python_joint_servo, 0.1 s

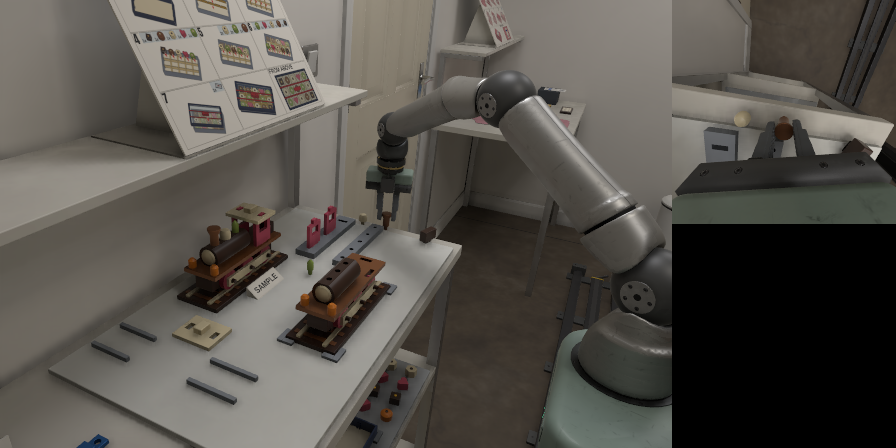R joints 24 50 -11 70 9 62 39, 596 -327 41, -1 0 -100, -97 -26 1, 24. Torso joints 454. Base. Camera 165 837 591, 40 -81 -43, -89 -46 4
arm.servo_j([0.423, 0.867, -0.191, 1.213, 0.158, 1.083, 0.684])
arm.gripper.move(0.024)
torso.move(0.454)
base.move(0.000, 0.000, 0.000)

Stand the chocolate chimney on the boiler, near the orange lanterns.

arm.servo_j([0.422, 0.854, -0.192, 1.213, 0.157, 1.095, 0.685])
arm.gripper.move(0.020)
